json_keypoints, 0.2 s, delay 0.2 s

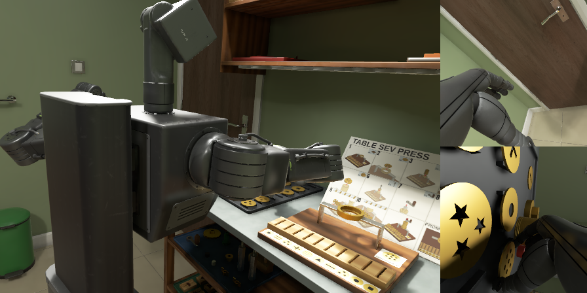R 635 97 858, 70 13 -71, -17 99 1, 34, tips 13 7 105, 12 70 106, 5 37 58, -8 34 52, -18 33 47. L 294 609 1079, 31 14 -94, -85 -40 -34, 81, tips 13 10 103, 18 -89 104, 3 -90 105, -11 -90 102, -24 -88 86. Base. Camera -324 -514 1304, 73 64 -24, 67 -74 6
{"right": {"points": [551.7, 82.3, 943.3, 639.7, 70.9, 858.2, 630.5, 124.1, 858.6], "thumb": [12.7, 6.7, 104.8], "index": [12.4, 69.6, 105.7], "middle": [4.9, 37.0, 58.1], "ring": [-8.3, 33.8, 52.1], "little": [-18.0, 33.4, 47.0]}, "left": {"points": [256.8, 592.1, 1191.4, 250.8, 589.1, 1061.5, 336.6, 629.0, 1095.6], "thumb": [12.6, 10.4, 103.3], "index": [17.7, -89.1, 104.2], "middle": [3.3, -89.6, 105.2], "ring": [-10.5, -90.1, 102.1], "little": [-23.7, -87.9, 85.7]}, "base": [0.0, 0.0, 0.000]}

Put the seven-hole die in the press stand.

{"right": {"points": [551.8, 82.3, 948.9, 638.5, 78.6, 863.8, 631.9, 116.3, 864.1], "thumb": [12.7, 18.4, 103.7], "index": [13.4, 57.9, 104.6], "middle": [4.9, 37.0, 55.7], "ring": [-8.3, 35.2, 49.3], "little": [-18.2, 34.2, 44.5]}, "left": {"points": [256.8, 592.2, 1191.4, 250.8, 589.2, 1061.4, 336.7, 629.1, 1095.5]}}
